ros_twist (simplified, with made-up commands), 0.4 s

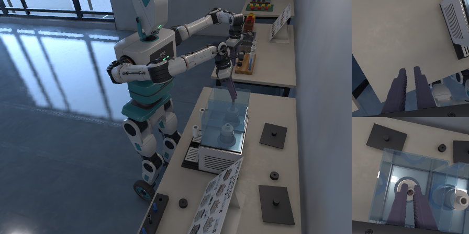R 551 28 1087, 33 10 -94, 31 -95 1, 13. L 420 300 1100, 0 0 -100, 0 -100 0, 16. Base. Camera 922 -961 1809, -47 62 -63, 83 56 -6

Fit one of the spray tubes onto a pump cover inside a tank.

right_twist: {linear: {x: -0.002, y: 0.000, z: -0.046}, angular: {x: 0.00, y: 0.00, z: 0.00}}
right_gripper: {position: 0.000}
left_twist: {linear: {x: 0.000, y: 0.000, z: 0.000}, angular: {x: 0.00, y: 0.00, z: 0.00}}
left_gripper: {position: 0.016}
cmd_vel: {linear: {x: 0.000, y: 0.000}, angular: {z: 0.000}}
